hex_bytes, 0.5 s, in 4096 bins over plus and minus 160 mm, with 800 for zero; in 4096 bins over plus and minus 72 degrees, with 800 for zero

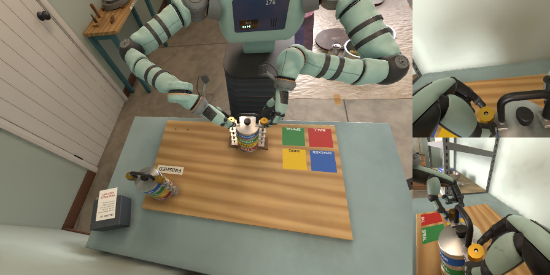R -27 591 391, 50 82 28, 49 0 -87, 18, tips 13 18 104, 13 61 105, 6 36 62. L 88 591 375, -57 81 -12, -22 -1 98, 15, tips 13 -20 104, 13 -59 105, 5 -37 62. Base. Camera 775, -17 86 48, 98 19 0

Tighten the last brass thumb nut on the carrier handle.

7FE7FA7FA8248047D4E4D8028637F78017A28018008008008097FF7FE89D801733FEE8107267D98108CA7DD8008047E9800800800
